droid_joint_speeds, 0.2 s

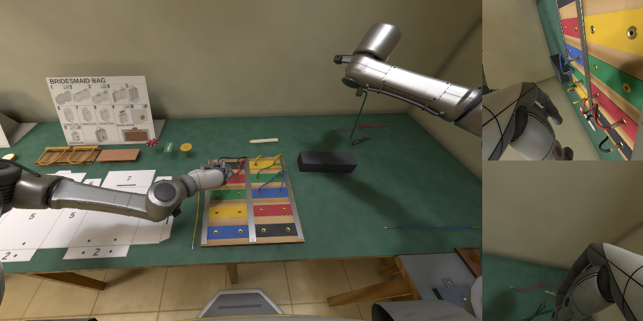R joints 65 67 -59 96 40 -90 76, 743 -461 287, 4 -22 -97, 78 -60 17, 0, tips 18 42 122, 19 58 124, 7 49 68, -11 46 61. L joints 56 57 -99 124 -42 -44 34, 551 63 122, 93 -6 -37, 7 100 0, 23, tips 15 -24 123, 17 -78 124, 6 -47 80, -11 -43 71. Torso joints 732. Base. Head -2 49. Camera 134 -4 628, 66 -3 -75, -4 -100 0

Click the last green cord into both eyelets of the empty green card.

[0.27, 0.05, -0.02, 0.45, 0.11, -0.20, -0.33, 1.00, 0.000, 0.000, 0.000, 0.000, 0.000, 0.000, 0.000, 0.000, 0.000, 0.000, 0.000, 0.000, -0.01, -0.01, 0.00, -0.02, -0.02, 0.01, 0.01, 0.78, 0.000, 0.000, 0.000, 0.000, 0.000, 0.000, 0.000, 0.000, 0.000, 0.000, 0.000, 0.000, 0.006, 0.000, 0.000, 0.00, 0.00, 0.00]
